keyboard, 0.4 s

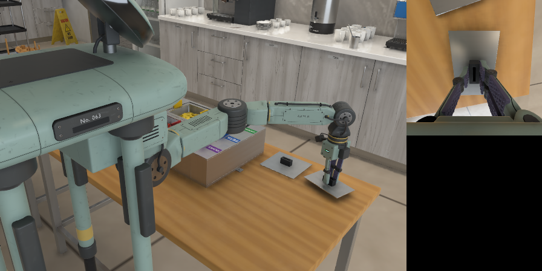R 464 705 1104, 0 100 0, 85 -1 53, 19. Base. Camera 750, 1 44 90, 100 -2 0

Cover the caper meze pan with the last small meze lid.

> a44 r57 w35 q2 x19
